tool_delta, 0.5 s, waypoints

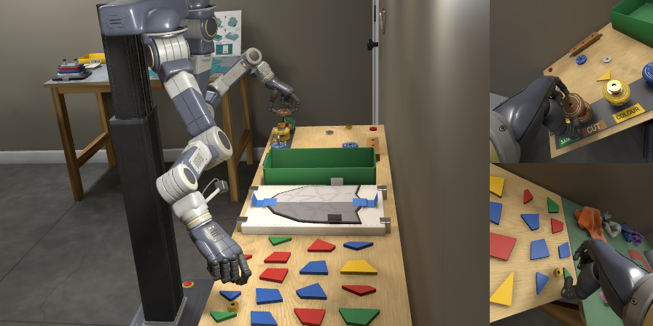R -92 702 1068, 0 100 0, 73 0 -69, 24, tips 16 20 106, 17 74 108, 6 44 74, -10 40 66, -22 39 60. L 92 663 2098, -1 100 -9, -99 0 15, 34, tips 15 -14 111, 15 -80 112, 7 -45 62, -10 -43 56, -22 -41 51. Base. Camera 775, -3 38 93, 100 8 0

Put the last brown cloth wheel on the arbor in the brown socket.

R500500500500500500501t500500501i500500500m500500500l500500500 L498500507500500500485t500495500i500504500m500501501r500500500l500500500 B500500500
